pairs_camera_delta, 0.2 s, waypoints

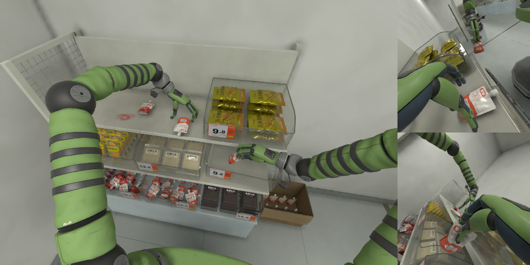R 178 98 758, -55 14 83, -66 -68 -32, 7, tips 14 24 146, 23 45 144, 7 46 144. L -82 -73 881, 2 70 71, -98 -12 15, 92, tips 15 13 143, 23 -94 144, 7 -95 144. Camera 1648, 0 -70 -71

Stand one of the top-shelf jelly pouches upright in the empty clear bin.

R: position x=+39 y=+33 z=+26 rotation rx=+3.5 ry=+9.4 rz=+5.9 grip=-6 thumb thumb_x=+0 thumb_y=+5 thumb_z=+0 index index_x=+0 index_y=-3 index_z=-1 middle middle_x=+0 middle_y=-1 middle_z=-1 | L: position x=+0 y=+0 z=+0 rotation rx=-0.1 ry=+0.0 rz=+0.0 grip=+1 thumb thumb_x=+0 thumb_y=+1 thumb_z=+0 index index_x=+0 index_y=+0 index_z=+0 middle middle_x=+0 middle_y=+0 middle_z=-1
